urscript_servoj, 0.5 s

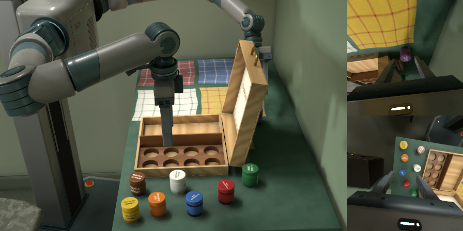R joints 112 67 -98 103 -79 100 -157, 543 -454 1079, 0 0 -100, -22 97 0, 80. L joints 93 35 -107 81 117 -48 -43, 725 106 906, 12 -54 -84, 98 22 0, 67. Torso joints 688. Base. Camera 829 -1424 1751, -23 82 -52, 97 23 -5
servoj([1.9592, 1.1750, -1.7070, 1.8021, -1.3783, 1.7506, -2.7336]) # right
rq_move(96) # right
servoj([1.6175, 0.6027, -1.8714, 1.4213, 2.0496, -0.8358, -0.7477]) # left
rq_move(121) # left
set_torso([0.688])
set_base([0.000, 0.000, 0.0000])

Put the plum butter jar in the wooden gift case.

servoj([1.9580, 1.1749, -1.7075, 1.8008, -1.3785, 1.7496, -2.7348]) # right
servoj([1.5942, 0.5651, -1.8932, 1.3932, 2.0470, -0.7953, -0.7499]) # left
rq_move(127) # left
set_base([0.000, 0.000, 0.0001])
